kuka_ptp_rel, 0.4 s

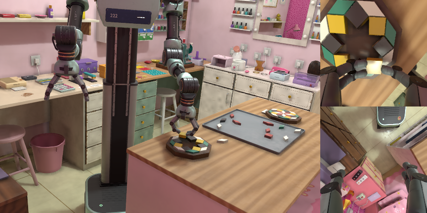R joints 29 7 85 7 -114 -91, 553 -283 241, 0 0 -100, 0 100 0, 126, tips 0 -75 146, 12 74 147, -12 74 147. L joints 17 -2 67 -2 -84 60, 507 225 47, 0 1 -100, -50 -86 0, 27, tips 0 23 130, 12 -20 131, -12 -20 131. Torso joints 931. Base. Camera 1734 -224 629, -91 24 -33, 23 97 8

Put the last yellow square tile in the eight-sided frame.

R: PTP_REL {A1 0.06, A2 -0.01, A3 -0.12, A4 -0.02, A5 0.04, A6 -0.01}
L: PTP_REL {A1 0.53, A2 0.03, A3 -1.72, A4 0.03, A5 1.17, A6 0.04}
L: GRIP(12.0)
